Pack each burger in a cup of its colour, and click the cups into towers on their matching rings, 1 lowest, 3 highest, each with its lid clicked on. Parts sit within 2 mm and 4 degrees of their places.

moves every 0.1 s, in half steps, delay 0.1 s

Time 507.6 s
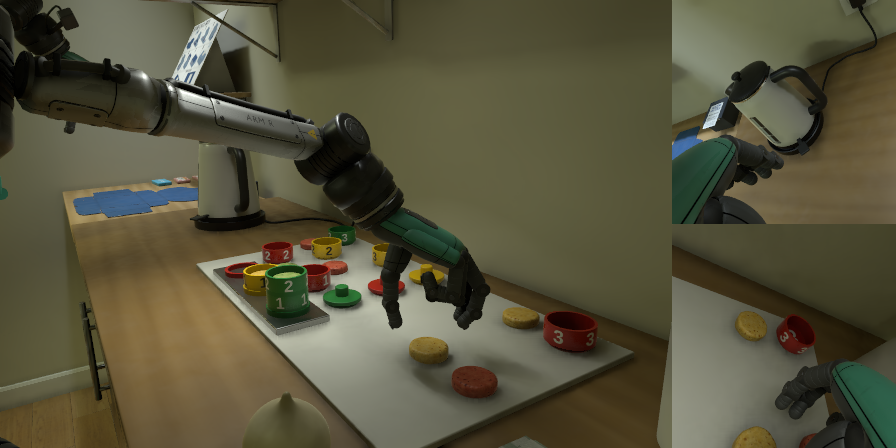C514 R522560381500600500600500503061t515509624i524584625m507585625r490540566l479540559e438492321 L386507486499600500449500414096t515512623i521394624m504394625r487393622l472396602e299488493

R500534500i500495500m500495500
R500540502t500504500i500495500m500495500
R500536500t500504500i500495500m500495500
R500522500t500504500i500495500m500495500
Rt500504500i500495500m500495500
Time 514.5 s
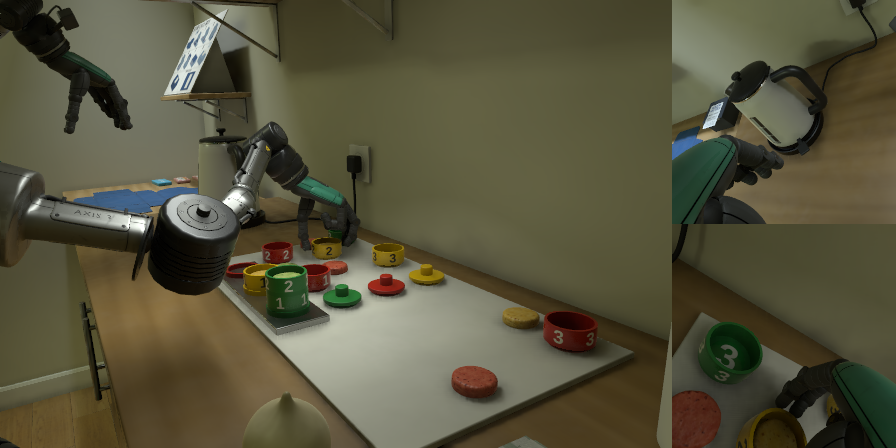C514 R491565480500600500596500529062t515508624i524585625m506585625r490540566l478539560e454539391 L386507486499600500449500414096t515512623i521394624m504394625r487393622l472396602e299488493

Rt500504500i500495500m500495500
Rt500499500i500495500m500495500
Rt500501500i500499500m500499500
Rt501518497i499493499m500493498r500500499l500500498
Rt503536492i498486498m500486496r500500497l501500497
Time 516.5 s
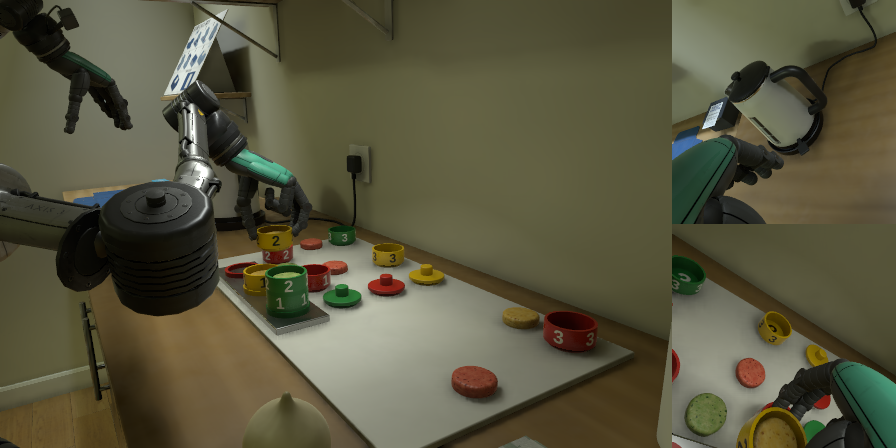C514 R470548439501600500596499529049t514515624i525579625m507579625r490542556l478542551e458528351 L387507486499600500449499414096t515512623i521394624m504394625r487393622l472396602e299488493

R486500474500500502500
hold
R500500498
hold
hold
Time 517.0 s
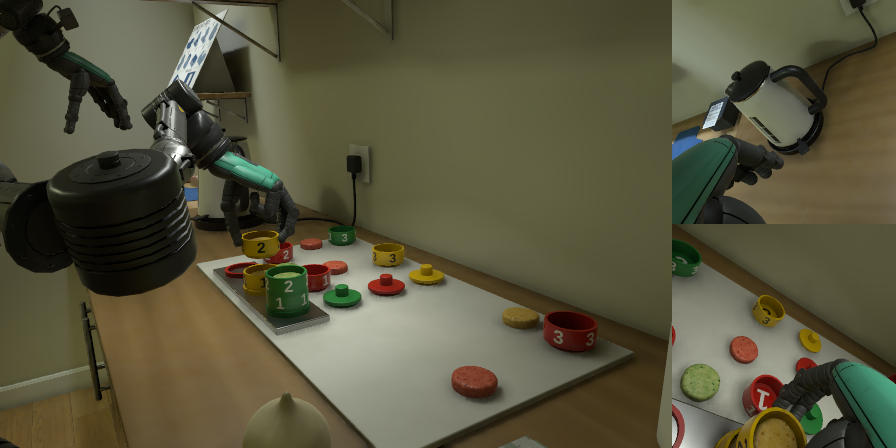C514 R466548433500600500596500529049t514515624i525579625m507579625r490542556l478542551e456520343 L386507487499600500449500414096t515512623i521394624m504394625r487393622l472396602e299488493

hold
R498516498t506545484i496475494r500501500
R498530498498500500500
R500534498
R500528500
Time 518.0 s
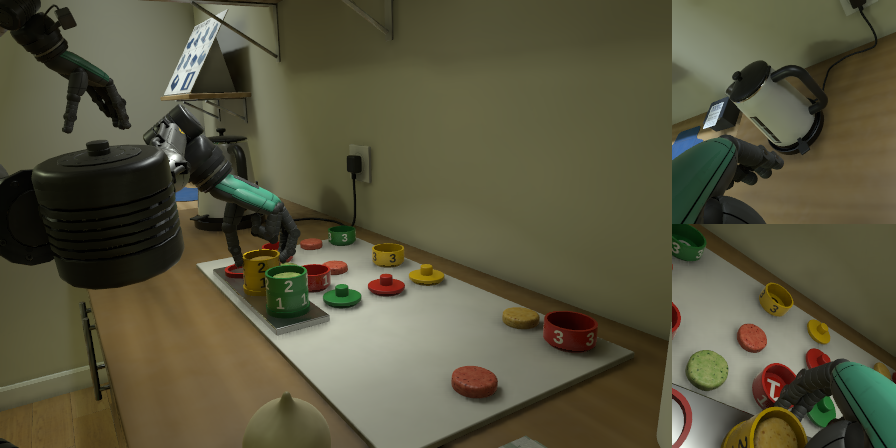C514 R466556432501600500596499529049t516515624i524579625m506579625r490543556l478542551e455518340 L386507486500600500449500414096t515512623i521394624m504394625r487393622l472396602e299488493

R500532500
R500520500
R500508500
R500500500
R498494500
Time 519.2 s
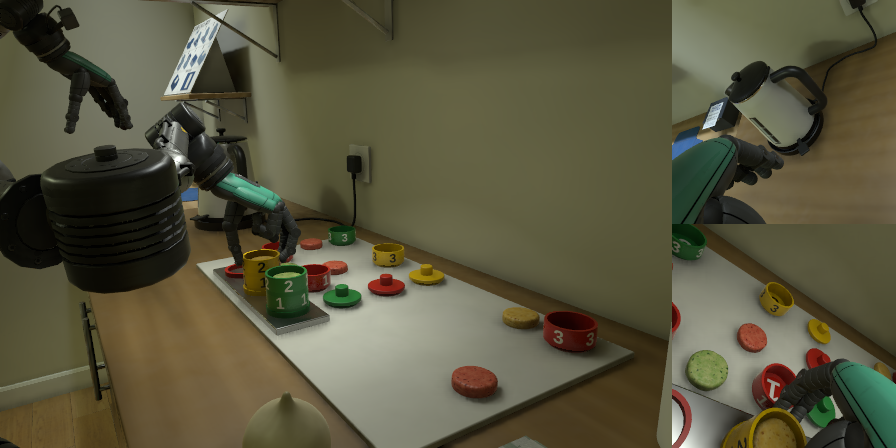C514 R467556432500600499596500529050t516514624i524579625m506578625r490543556l478542551e455519341 L387507486499600500449500414096t515512623i521394624m504394625r487393622l472396602e299488493

R500494500t500499500i500501500m500501500
R498482498t500499500i500502500m500502500
R492470497t500499500i500502500m500502500
R468474488t500495499i500505500m500505500r500499501l500499501
R449488478r500500503
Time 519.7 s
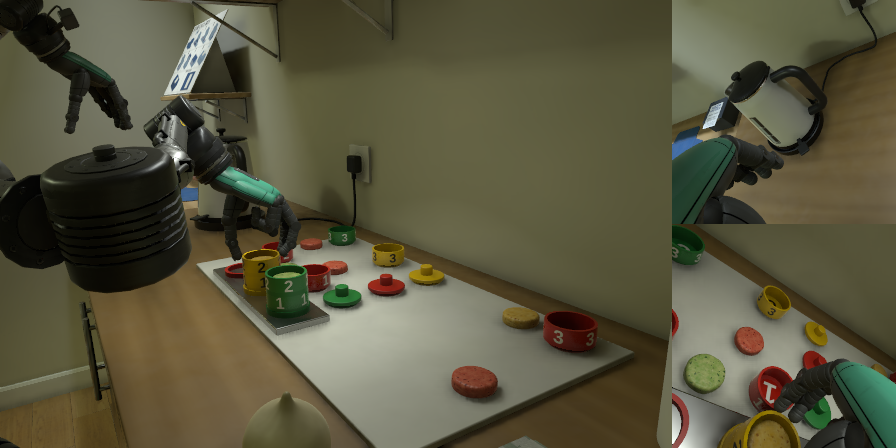C514 R466553432500600500596500529055t516511625i524582626m506581625r490543556l478542551e456519341 L387507486499600500449500414096t515512623i521394624m504394625r487393622l472396602e299488493

R459512481t499498500i500502500m500502500r500498506l500498505
R483528492t499501501i500499500m500499500r500499503
R494524501500500502500r500497504
R495510505t500502500r500498504l501499503
Ri500499500
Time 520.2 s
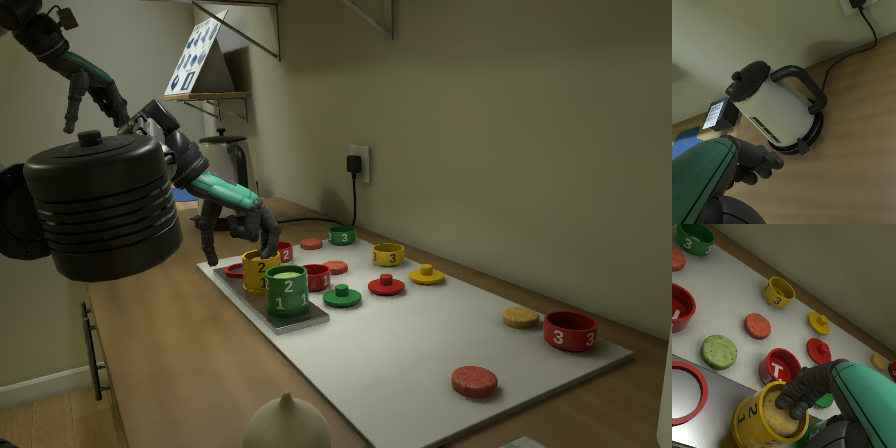C514 R459555429500600500596500529061t515508625i524585625m506584625r490541561l478539556e455516339 L386507486499600500449500414096t515512623i521394624m504394625r487393622l472396602e299488493

R496496502m501499500l501500502
R498462502r500501501l500500502
R500432500r500501501
R500444500l500500501
R500476500
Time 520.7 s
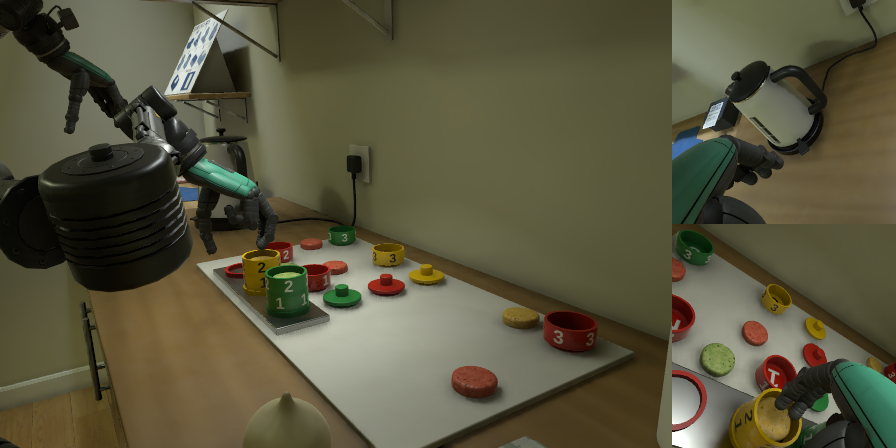C514 R458548430500600500596500529059t515510624i524584625m507583625r490540565l479539559e456519342 L387507486499600500449500414096t515512623i521394624m504394625r487393622l472396602e299488493

hold
hold
R521500493t500499500i500501500m500501500
R545500486
R570498479
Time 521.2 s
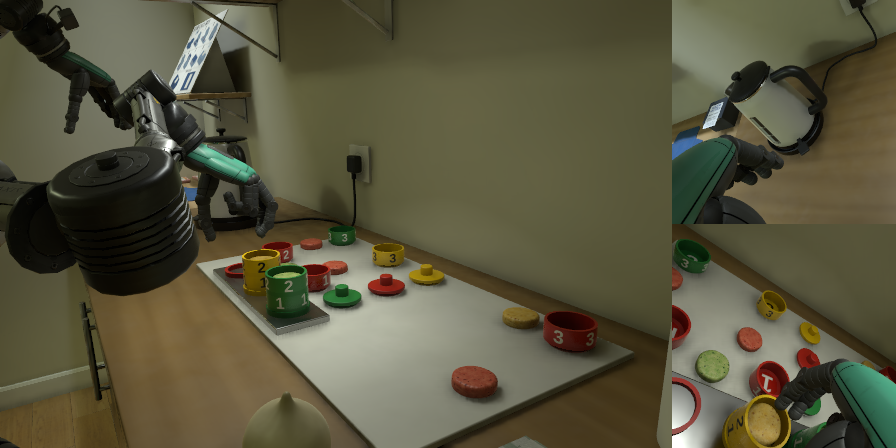C514 R459545429500600500596500529059t515510624i524584625m507584625r490540566l479539559e456519342 L387507487499600500449500414096t515512623i521394624m504394625r487393622l472396602e299488493

R583498475
R597500471e468438456
R605500468e474458467
R609498468
R609498468
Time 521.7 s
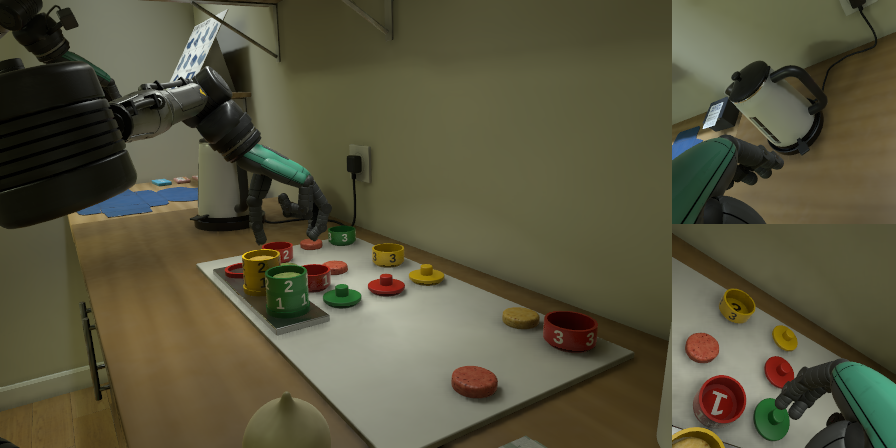C514 R481545423500600500596501529061t515509624i524585625m507584625r490540566l479539559e449503330 L386507486499600500449500414096t515512623i521394624m504394625r487393622l472396602e299488493

R607500468
R607502468
R607502470
R607502470
R607500470
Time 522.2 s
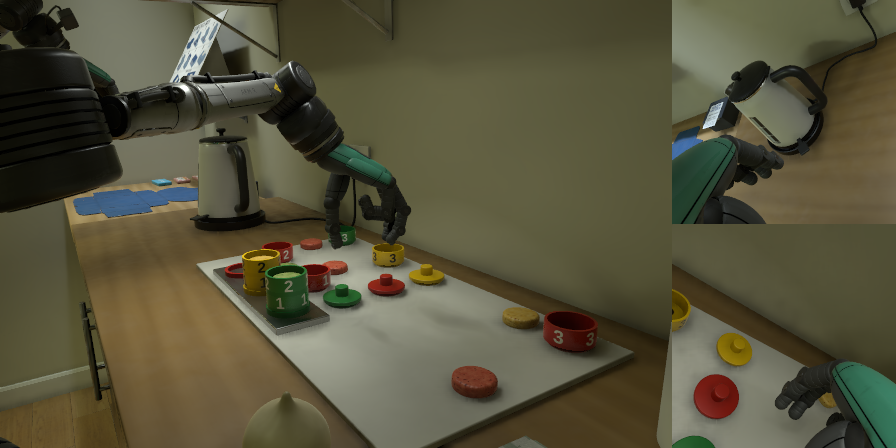C514 R508545415500600500596500529061t515509624i524585625m507584625r490540566l479539559e448503330 L386507486499600500449500414096t515512623i521394624m504394625r487393622l472396602e299488493

R607500472
R607502472
R607506472
R605514472
R600528475
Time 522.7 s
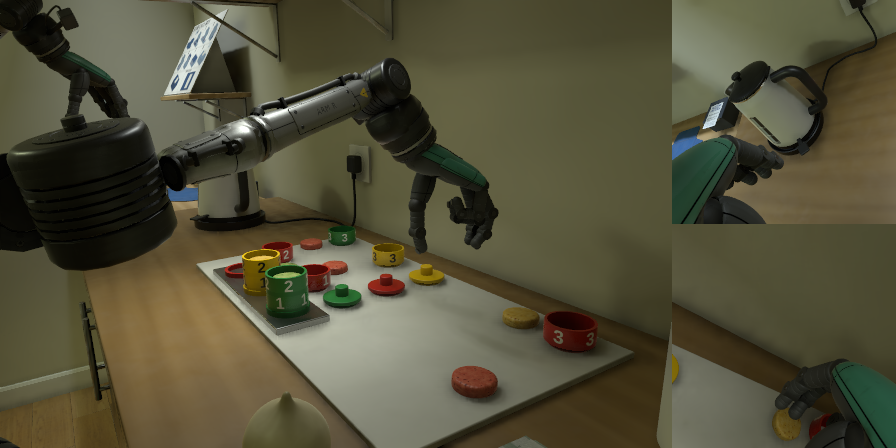C514 R536545406500600501596500529061t515509624i524585625m507584625r490540566l479539559e455515339 L386507486499600500449500414096t515512623i521394624m504394625r487393622l472396602e299488493

R584544479498500500500
R565554486
R539556491
R520548497
R506530501
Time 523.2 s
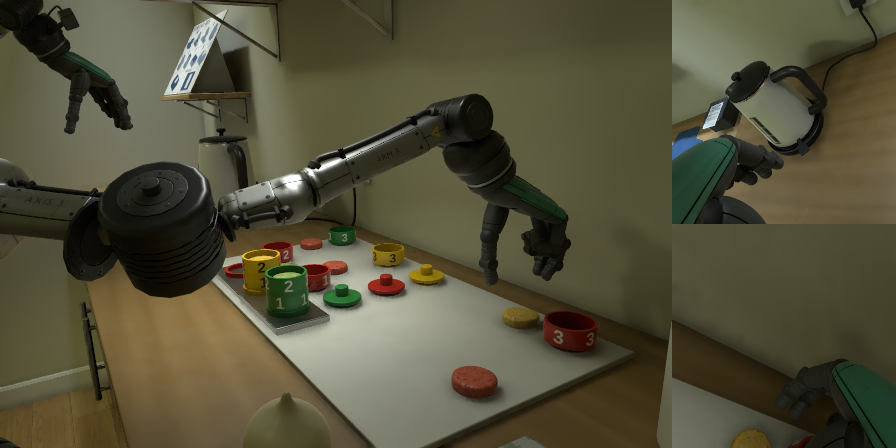C514 R556556400499600500596501529061t515509624i524585625m507584625r490540566l479539559e459526355 L387507487499600500449500414096t515512623i521394624m504394625r487393622l472396602e299488493

hold
hold
R498498500
hold
hold
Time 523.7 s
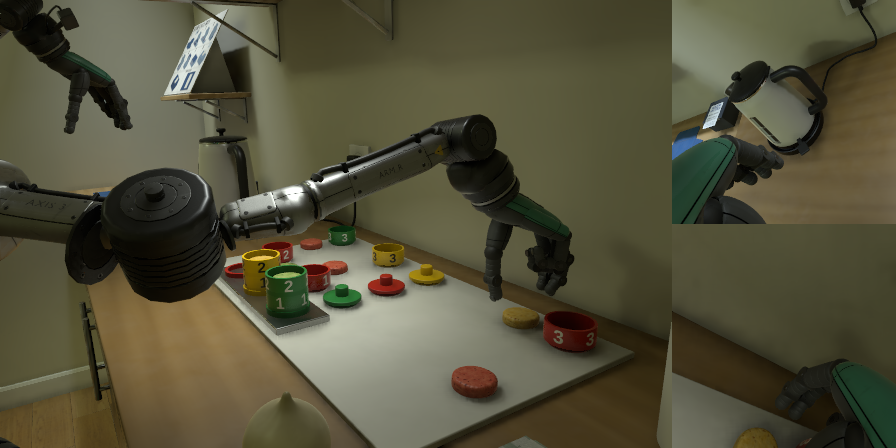C514 R556560400500600500596500529061t515509624i524585625m507584625r490540566l479539559e459527356 L386507486499600500449500414096t515512623i521394624m504394625r487393622l472396602e299488493

R500518500t500503500i500497500m500497500
R500536500t500505500i500495500m500495500
R500544500t500505500i500495500
R502536498t500505500i500495500m500495500
R500522498t500504500i500495500m500495500
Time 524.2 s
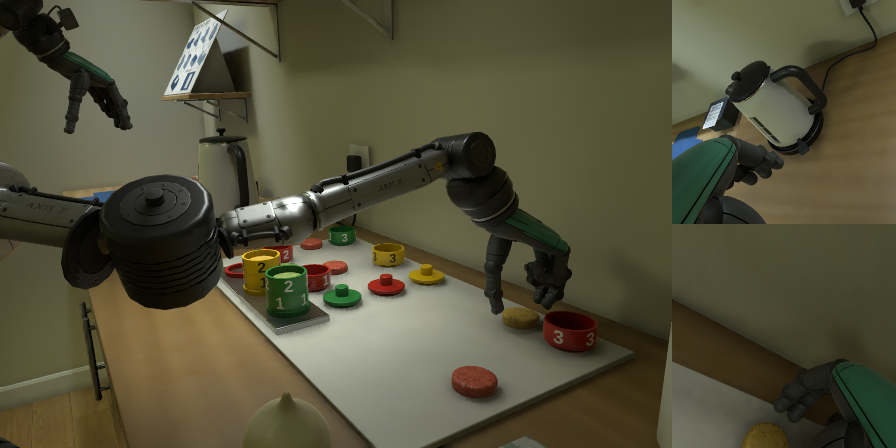C514 R556565400500600500596500529052t515513624i524580625m507580625r490540566l479539559e459529355 L387507486499600500449500414096t515512623i521394624m504394625r487393622l472396602e299488493

Rt500504500i500495500m500495500
Rt500504500i500495500m500495500
Rt500504500i500495500m500495500
Rt499500500i500499500m499500500
Rt500505499i500498499m500499499r500500499l500501499
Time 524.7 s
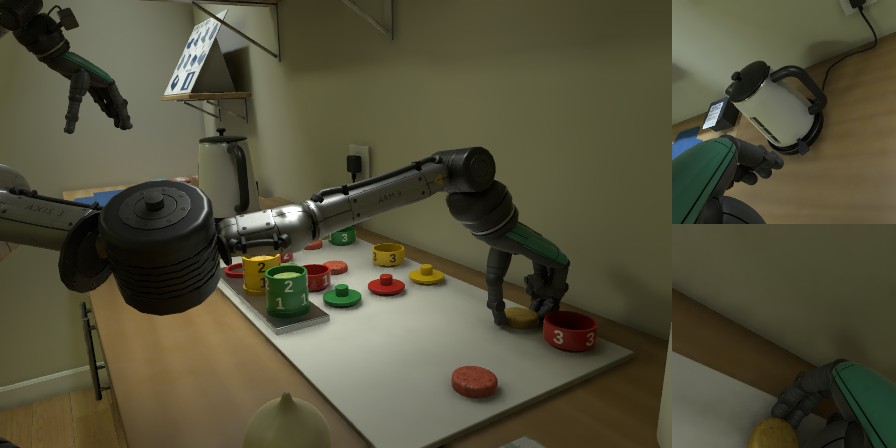C514 R556568400500600500596500529042t515517625i524573626m507573625r490540566l479539559e458529354 L386507486499600500449500414096t515512623i521394624m504394625r487393622l472396602e299488493

Rt500506499r500500497l501501498
R500496500t501507499i499497499m500497499l501500497
R499480504500498500500r500500497l500500497
R493462511500496500500t501505500r500500497
R480452531500492500500m500497500l500501498
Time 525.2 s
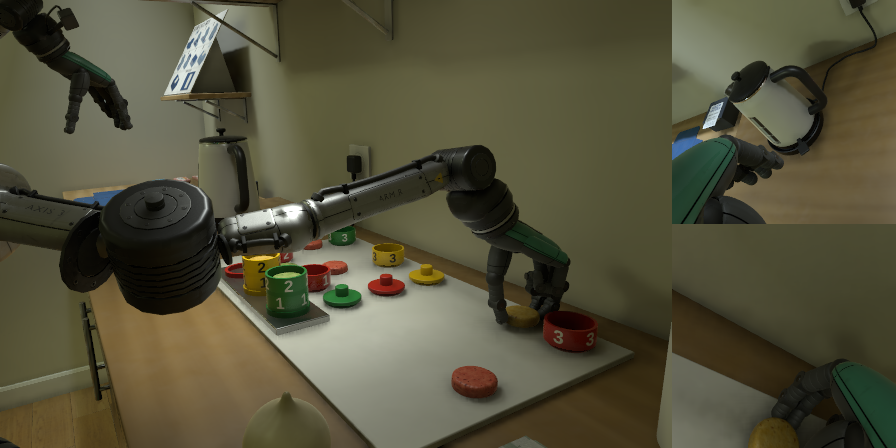C514 R556567400500600500596500529040t515519624i524573625m506573625r490540563l479539556e458529355 L387507486499600500449500414096t515512623i521394624m504394625r487393622l472396602e299488493

R468456552500490500500i500497500r500501498
R457470574500486500500
R449484585500486500500t500506499i500496500m500497499r499501499l500501499
R445494590500484500500
R445498590500484500500
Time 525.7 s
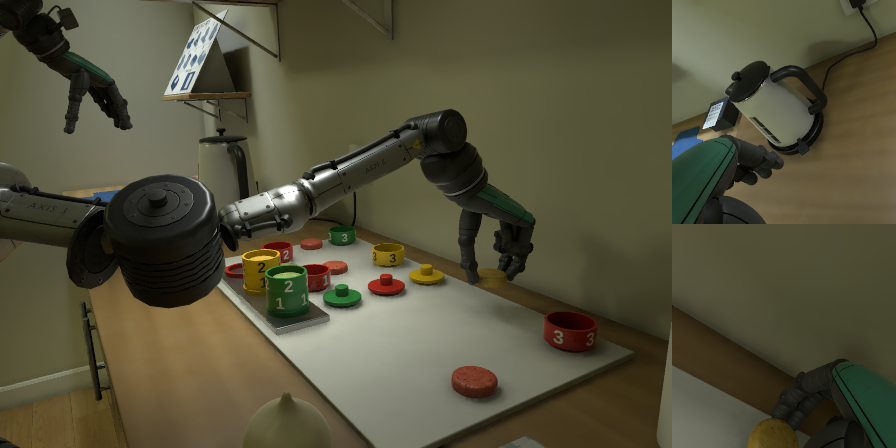C514 R548558414500600500592500538038t516519624i524572625m506572625r490541560l479541554e459529357 L386507486499600500449500414096t515512623i521394624m504394625r487393622l472396602e299488493

R447500590500486500500e502510528
R445500592500486500500e502508532
R445498590500484502500
R445498590500484502500
R447498590502484500500
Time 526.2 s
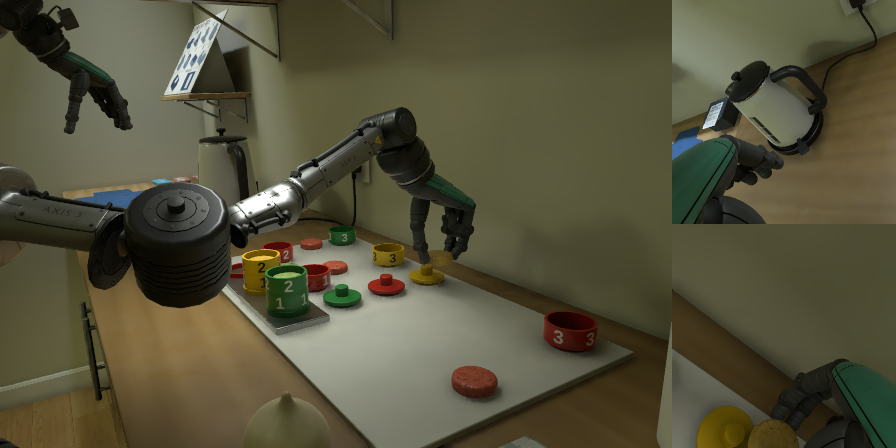C514 R535558438500600499586500550037t515520624i524572625m506572625r490541560l478541554e459532364 L387507486499600500449500414096t515512623i521394624m504394625r487393622l472396602e299489493

R447500590502486500500
R450498583500486500500
R455498574500488500500
R463500559500490500500
R473500544502492500500
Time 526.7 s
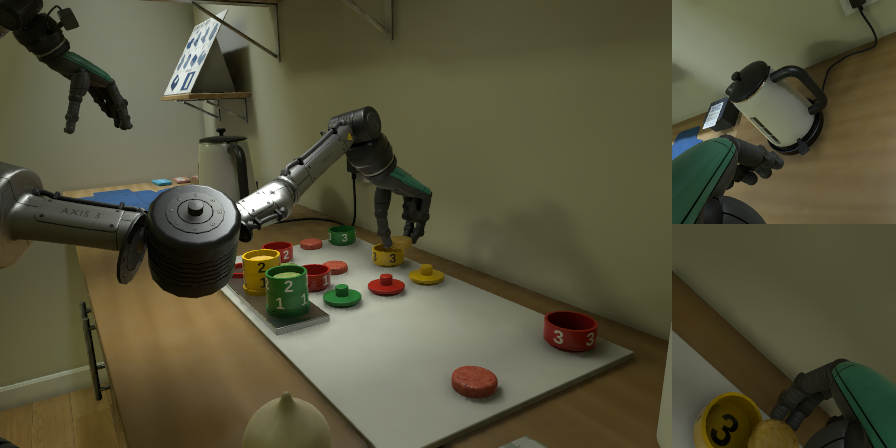C514 R522558460500600500579500561037t515520624i524572625m506572625r490541560l478541554e458534377 L387507487499600500449500414096t515512623i521394624m504394625r487393622l472396602e299488493

R487500522
hold
R500498500
hold
R500500500
R500510500
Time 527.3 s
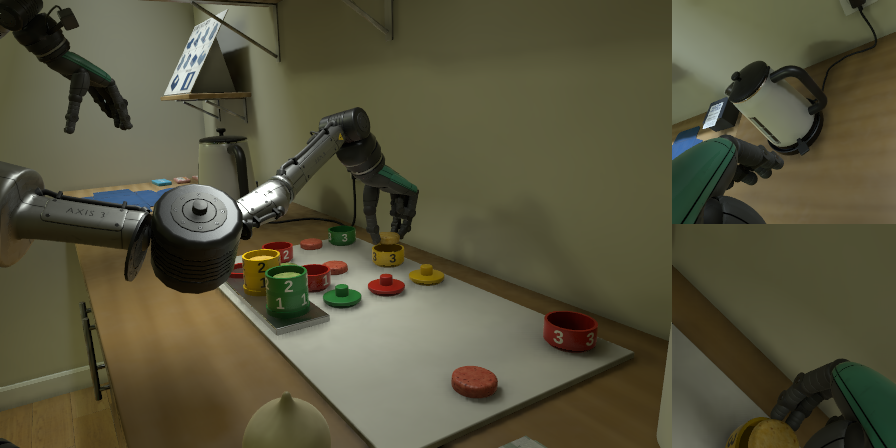C514 R519558466500600500577500564037t515520624i524571625m506572625r490541560l478541554e458535381 L387507486499600500449500414096t515512623i521394624m504394625r487393622l472396602e299488493

R500518500
R500516500
hold
hold
R500498500
R500498500498500500500t498494500i500502500m500502500r500501499
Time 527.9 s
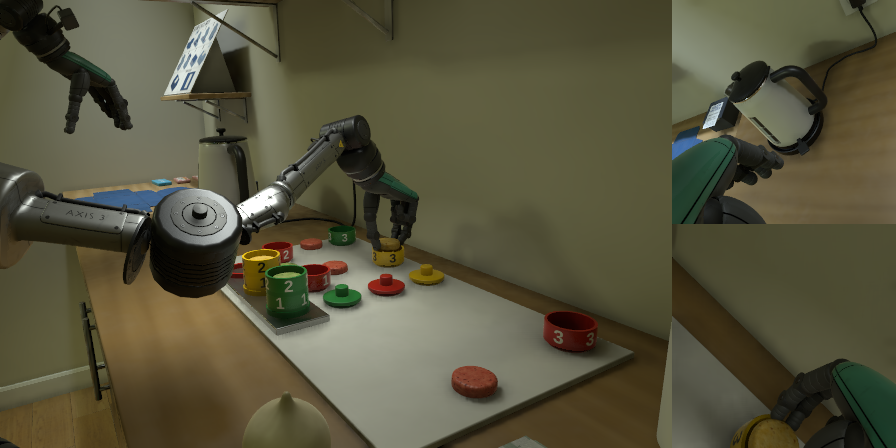C514 R519561466500600501577500563037t515520624i524571625m506572625r490541560l478541554e458536380 L387507486499600500449500414096t515512623i521394624m504394625r487393622l472396602e299489493

Ri500503501m501503501
Rm501503501
Rt499494500i499503501m500503501
Rt499494500i499503500
Ri499503500m499502500
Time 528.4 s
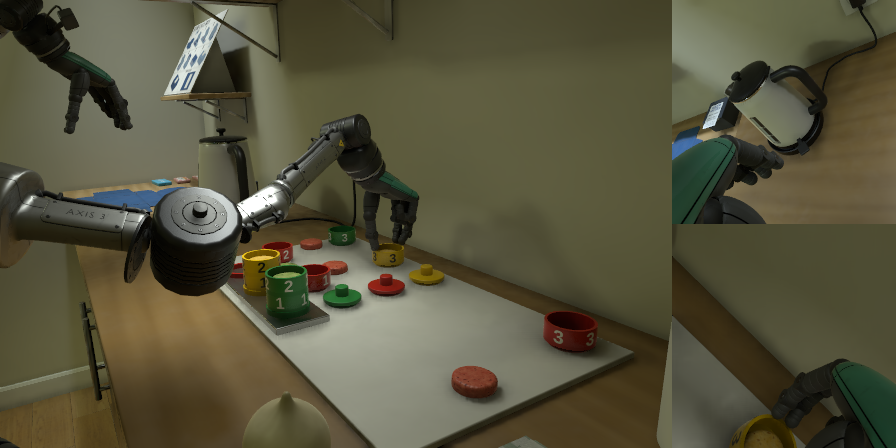C514 R519561466500600500577500563048t513513624i523575626m507575626r490542559l478541554e457536381 L387507486499600500449500414096t515512623i521394624m504394625r487393622l472396602e299488493

Rt499497500i499503500m499502500
Rt500497500i499503500m499502500
Ri499503500m499502500
Rt500498500i499503500m499502500
Ri499503500m499502500
Rm499502500
Rt500499500i500502500m499502500
Rt502501500i503504499m502506499r500498507l501498506
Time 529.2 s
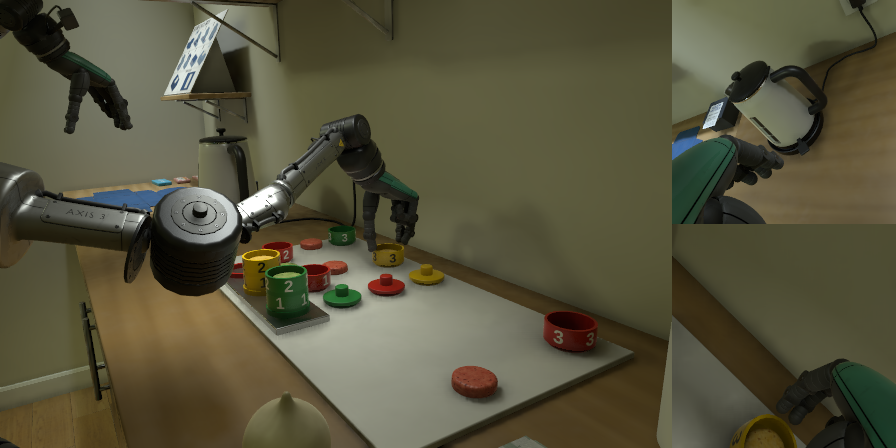C514 R519561466500600500577500564060t513507624i521582626m504580626r490542559l478541554e457536381 L387507486499600500449500414096t515512623i521394624m504394625r487393622l472396602e299488493

R500502498i503503499
R500506498
R500516498
R500522498
R500518498
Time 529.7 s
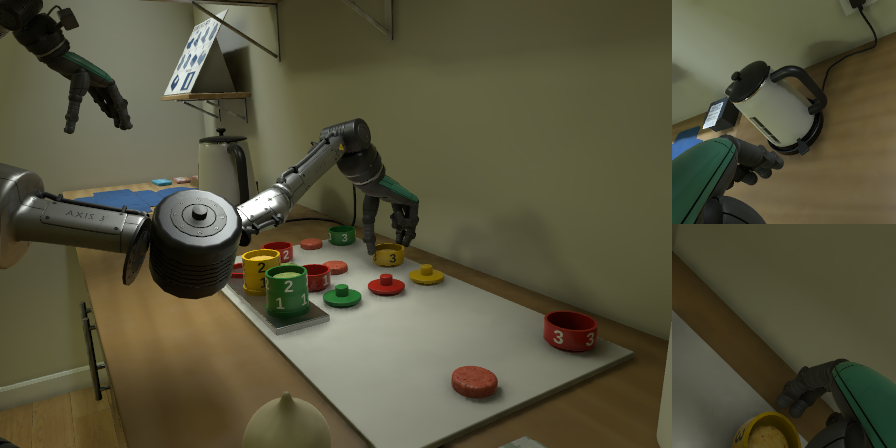C514 R519563466500600500577500564063t514507624i524586625m507586625r490540566l479539560e457536381 L386507486499600500449500414096t515512623i521394624m504394625r487393622l472396602e299488493

hold
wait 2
Rt501506500i500495500m500495500
hold
Rt500505500i500495500m500495500
Rt500504500i500495500m500495500
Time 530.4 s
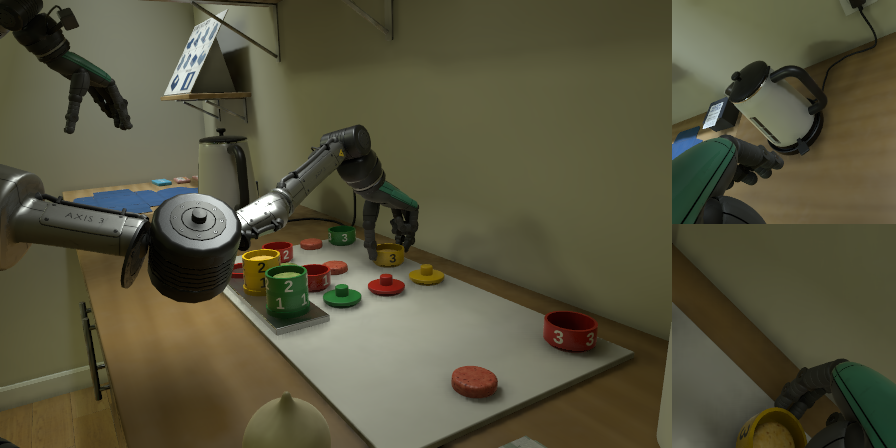C514 R519565465500600500577500563056t515511624i524582625m507582625r490540566l479539560e457537380 L386507486499600500449500414096t515512623i521394624m504394625r487393622l472396602e299488493

Rt500499500i499500500m500495500
Rt501516498i499493499m500494499r500500499l500500499
Rt503534493i499485498m499487497r500500497l500500497
Rt504547485i499478496m499480494
R500488500t504544485m499480493r500500497l501501497
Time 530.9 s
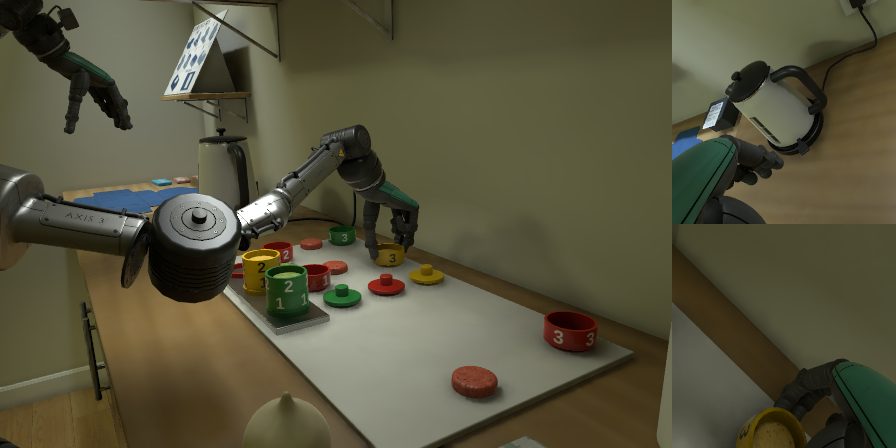C514 R519565465500600500577500563050t515514624i524580625m506579625r490540564l479539558e457537380 L387507486499600500449500414096t515512623i521394624m504394625r487393622l472396602e299489493

R498466500t504545484i497475494m500477492r500500497
R491442495m500476492l501501498
R478426487r500500497l500500498
R460422473
R438432458r500501497l500500498e509486444
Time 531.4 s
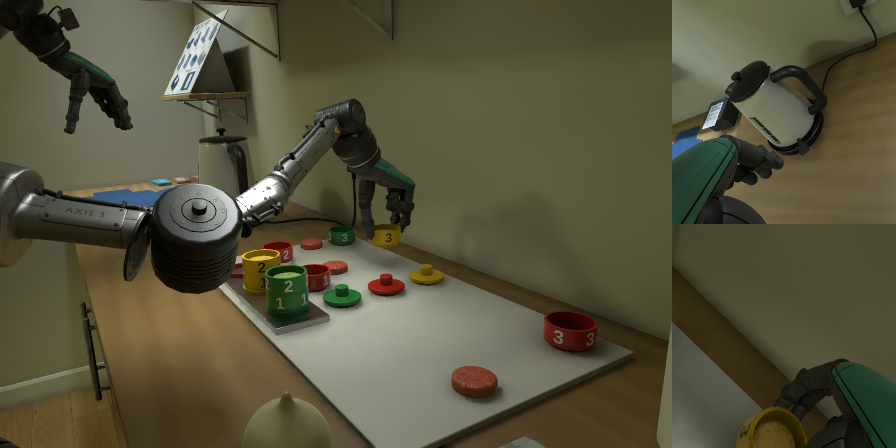C514 R516553464500600500577500563049t515515624i524580625m506579625r490540560l479540554e458534380 L387507487499600500449500414096t515512623i521394624m504394625r487393622l472396602e299488493

R423448448e509486426
R414464441
R409478439500500502500t503545484r500501499l500501498
R407488439
R407494437
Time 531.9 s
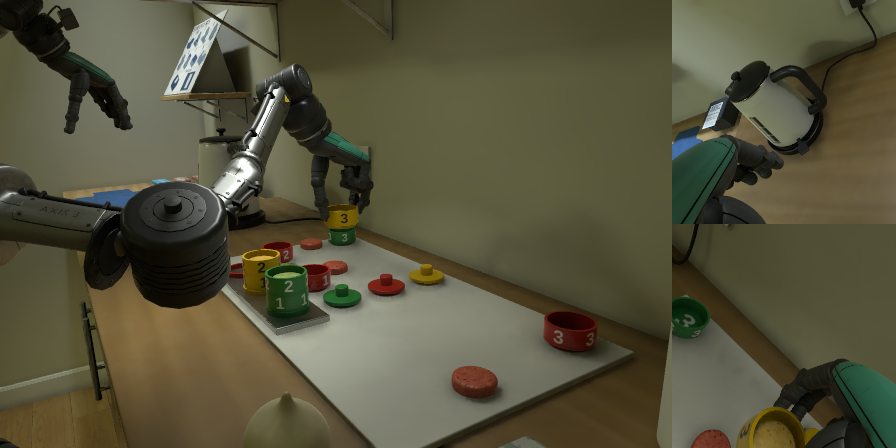C514 R496543451501600500577499563049t515515624i524580625m506579625r490541557l478541552e459531362 L387507486499600500449499414096t515512623i521394624m504394625r487393622l472396602e299489493

R407498435r499501499l500501500
R409500439
R416500444500500502500
R427498453
R443500463
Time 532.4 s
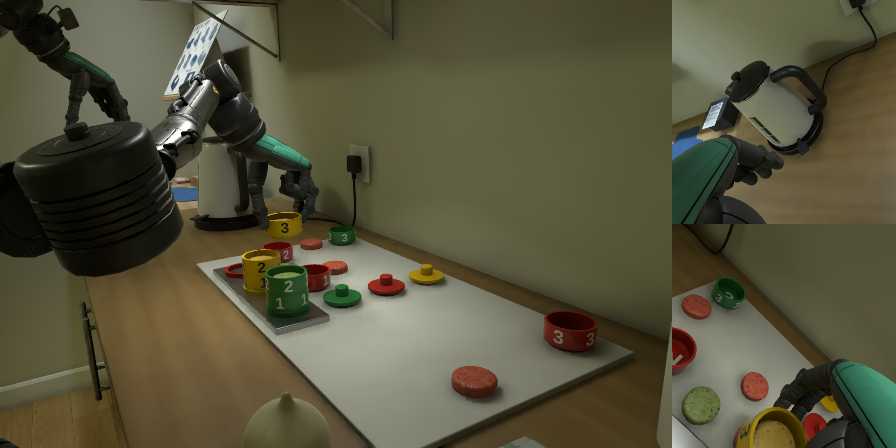C514 R473542436501600500577499563049t515515624i524579625m506579625r489542556l478542551e454514338 L387507486499600500449499414096t515512623i521394624m504394625r487393622l472396602e299488493

R463500477
R485500490
hold
hold
hold
